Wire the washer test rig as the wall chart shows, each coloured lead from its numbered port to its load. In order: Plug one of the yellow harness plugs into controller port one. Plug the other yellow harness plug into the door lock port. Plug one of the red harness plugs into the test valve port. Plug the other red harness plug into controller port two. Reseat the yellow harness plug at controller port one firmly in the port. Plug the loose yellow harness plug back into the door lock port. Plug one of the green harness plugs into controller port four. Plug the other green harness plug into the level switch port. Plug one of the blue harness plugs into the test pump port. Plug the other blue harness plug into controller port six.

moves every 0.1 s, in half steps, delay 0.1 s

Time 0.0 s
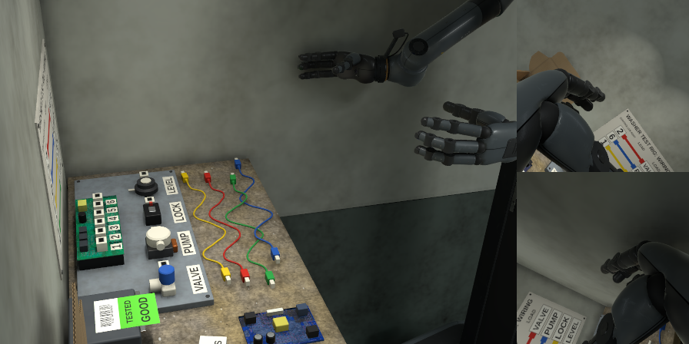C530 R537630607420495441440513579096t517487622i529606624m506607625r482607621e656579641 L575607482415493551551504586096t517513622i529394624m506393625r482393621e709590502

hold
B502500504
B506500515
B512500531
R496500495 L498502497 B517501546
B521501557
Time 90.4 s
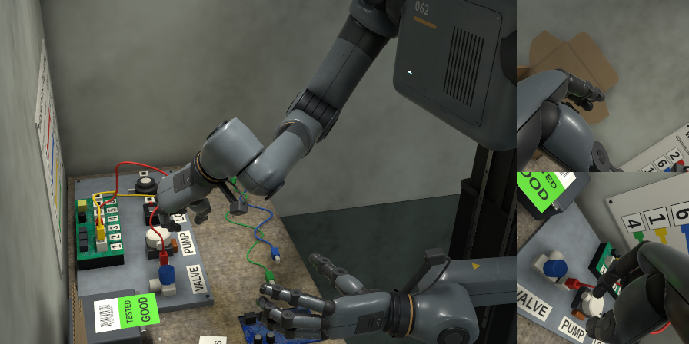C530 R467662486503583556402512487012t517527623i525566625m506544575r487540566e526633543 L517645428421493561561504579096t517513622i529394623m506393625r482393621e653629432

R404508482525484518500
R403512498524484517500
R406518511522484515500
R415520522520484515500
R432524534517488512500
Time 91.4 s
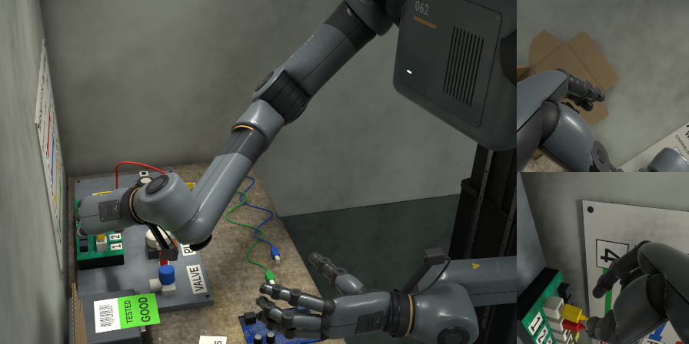C530 R430669496473557577405497469012t517527623i525566625m506544575r487540566e513623540 L517645428421493561561504579096t517513622i529394623m506393625r482393621e653629432

hold
hold
R499510508498504507500
R498520517497508512500
R498524520496508514500
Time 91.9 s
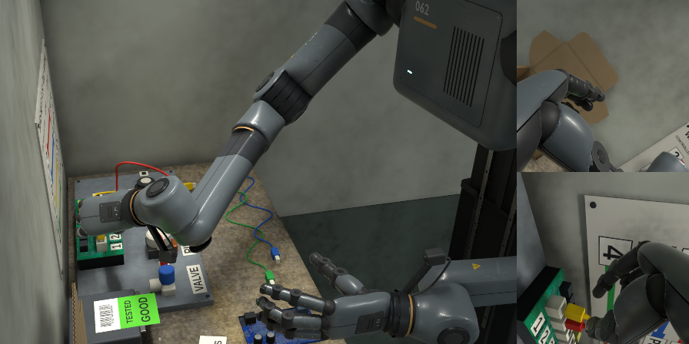C530 R430672497473557577404492472012t517527623i525566625m506544575r487540566e514623540 L517645428421492561561504579096t517513622i529394623m506393625r482393621e653629432

R496524521496508514500
R496520521
R497514515
R497508510
hold
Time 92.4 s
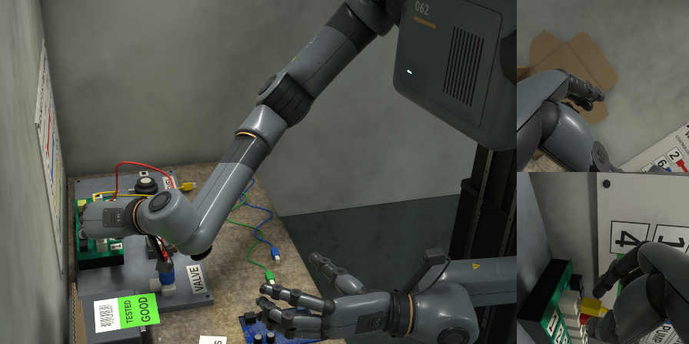C530 R429676502472557577404486476012t517527623i525566625m506544575r487540566e515624541 L517645428421493561561504579096t517513622i529394623m506393625r482393621e653629432

R500500500
hold
Rt500502500i500497500
Rt500504500i499495500
Rt500504500
Rt500504500i499495500
Rt500504500i499494500
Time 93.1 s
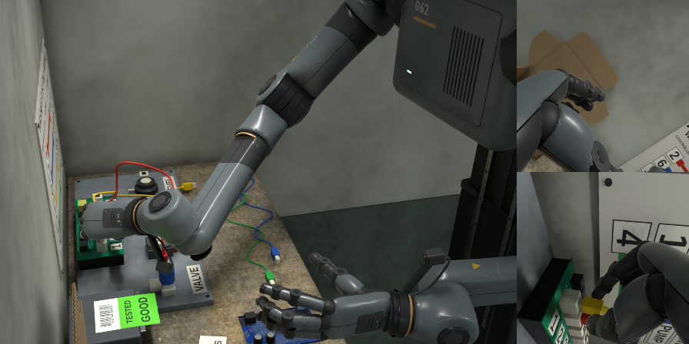C530 R429676502472557577404486476006t517531623i525562625m506544575r487540566e515624541 L517645428421493561561504579096t517513622i529394623m506393625r482393621e653629432

Rt500504500i500499500
Rt500504500
Rt501500500i499496499
Rt501510497i498484495m500500498r500500499
Rt503520492i498473489m500500497r500500497
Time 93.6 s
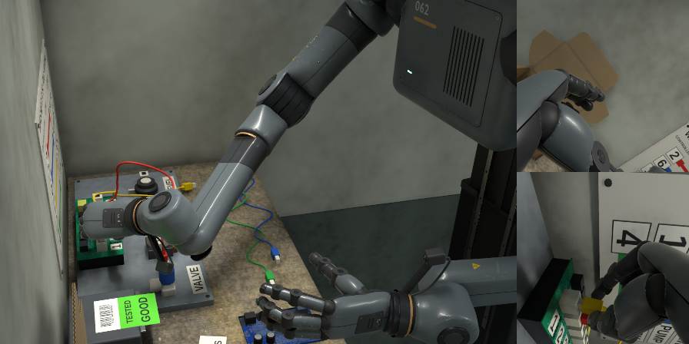C530 R429676501472557577404486476002t517534623i525560626m506544575r487540566e515624541 L517645428421492561561504579096t517513622i529394623m506393625r482393621e653629432

Rt503528487i497468483
Rm500500497r500500497
Rt504528488m500500497r500500497
Rt505526488m500500497
Rm500500497r500500497
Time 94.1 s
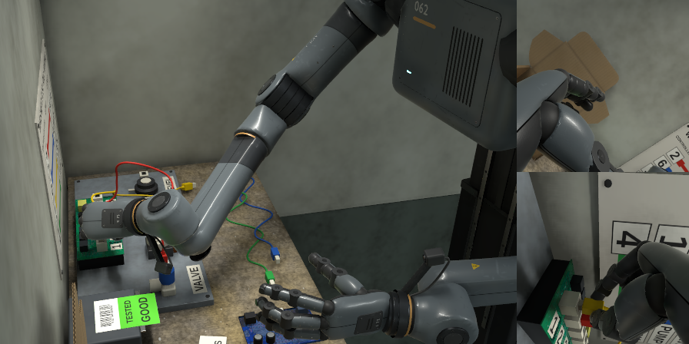C530 R429676501472557577404486476000t515536623i525559625m506544569r487540561e515624541 L517646428421493561561504579096t517513622i529394623m506393625r482393621e653629432

hold
R506504501m500500497r500500497
R506508501
R505512503
R505516506t506526489m500500497r500501499
R505520506
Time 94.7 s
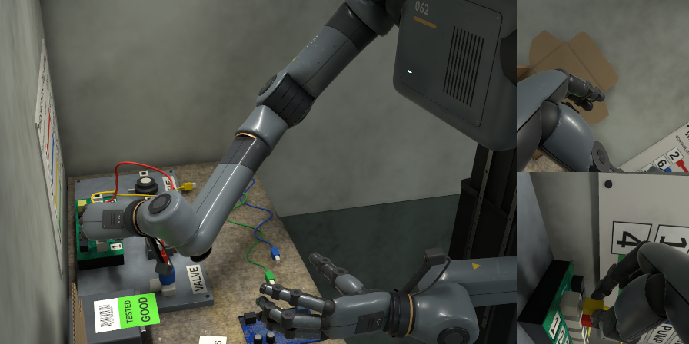C530 R429677501471557577404485476000t515537622i525559625m506544566r487540558e515624540 L517645428421492561561504579096t517513622i529394623m506393625r482393621e653629432

R505524509
R506526511i497468483m500501499r500501499
R506526511
hold
R505522509
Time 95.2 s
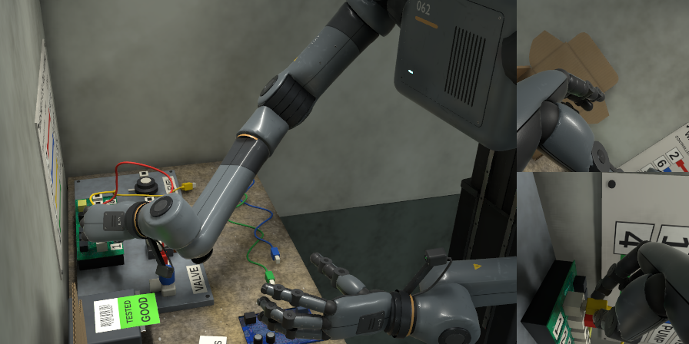C530 R429678501471557577404484476000t512538622i525559626m506545563r487542557e515625540 L517645428421492561561504579096t517513622i529394623m506393625r482393621e653629432

R504510505e497498505
R504500499
R503496498t507524489r500501500
R504494499
hold
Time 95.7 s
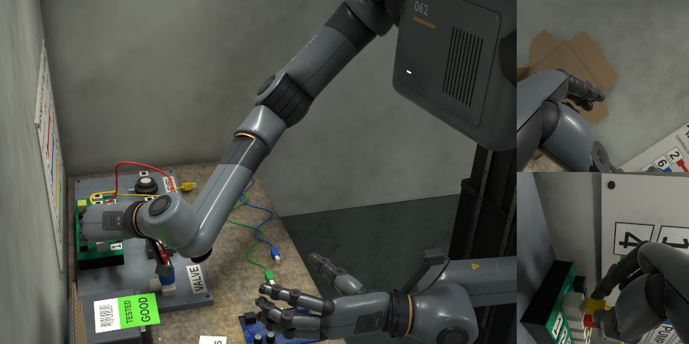C530 R429677501472557577404485476000t513538622i525559626m506545563r486542557e515624540 L517646428421493561561504579096t517513622i529394623m506393625r482393621e653629432

hold
R504500502
R505506503
R507512505
R506518508
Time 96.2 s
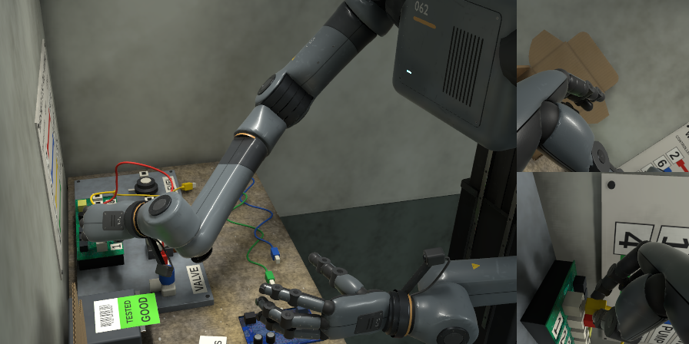C530 R429678501471557577404485476000t513538622i525560626m506545563r486543557e515624540 L517645428421492561561504579096t517513622i529394623m506393625r482393621e653629432

R505522509
R506524511
R506524511
hold
hold
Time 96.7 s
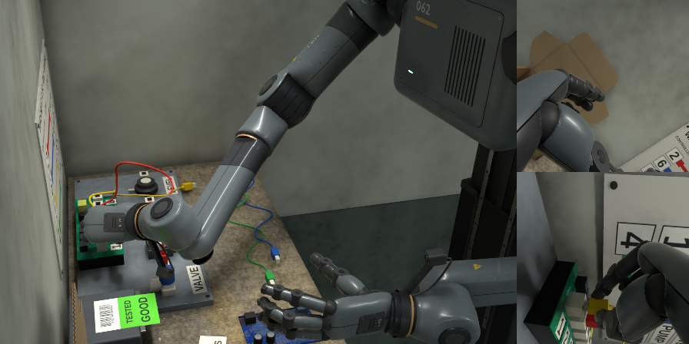C530 R429678501471557577404484476000t511539621i525560626m506545563r486543557e515624540 L517645428421492561561504579096t517513622i529394623m506393625r482393621e653629432

hold
R507522512
R507526512
R508528514
R508528514 L497500502
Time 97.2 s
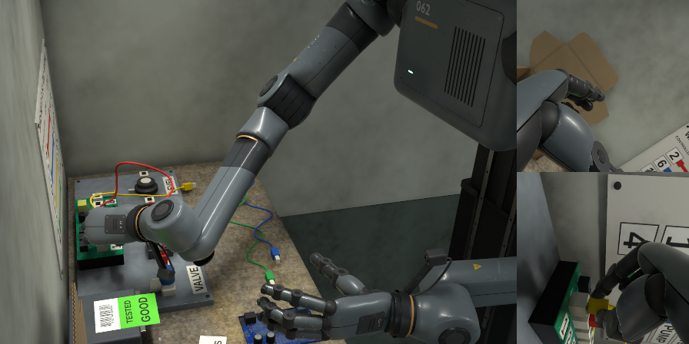C530 R429679501470557577404483475000t511540621i525561626m506545563r486543557e515625539 L517645427421492561561504579096t517513622i529394623m506393625r482393621e653629432

R508528514
hold
R507526515
hold
R506524513
R506516511
R503506508
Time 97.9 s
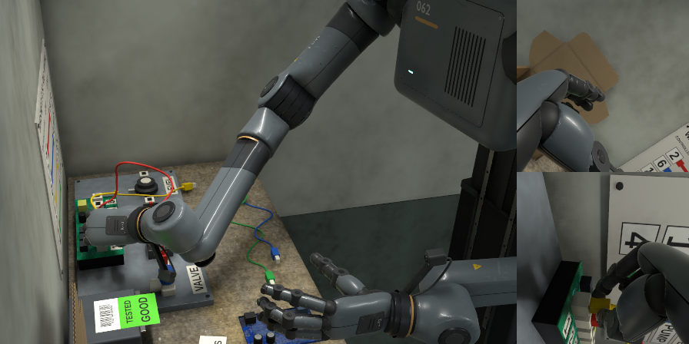C530 R430680501470557577405483475000t510540620i525561626m506545563r486543557e516625539 L517645428421492561561504579096t517513622i529394623m506393625r482393621e653629432

R502498503
R501490502
R503486500 L503498500
R502484499
R502484499
